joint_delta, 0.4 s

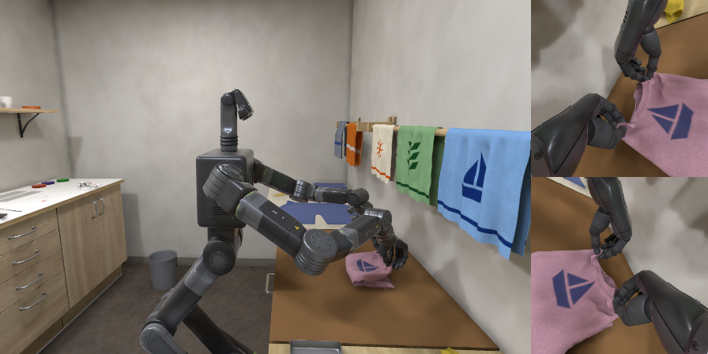R joints 59 25 -61 80 54 -60 7, 574 -60 876, 0 1 -100, 77 64 1, 0, tips 16 46 121, 21 54 124, 4 58 125, -13 53 122, -28 55 110. L joints 60 26 -63 80 54 -59 11, 581 72 877, 0 0 -100, -80 59 -1, 0, tips 16 -44 122, 21 -58 125, 4 -56 124, -13 -52 122, -28 -54 109. Torso joints 320. Base. Camera 197 -1148 1390, -5 98 -18, 100 5 -1

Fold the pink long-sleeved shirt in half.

R500497499493501502495500t502508496i500494498m500497498r500500500l500500500 L498498499494497504500500t501488495i499511496m500502499r500500500l500500500
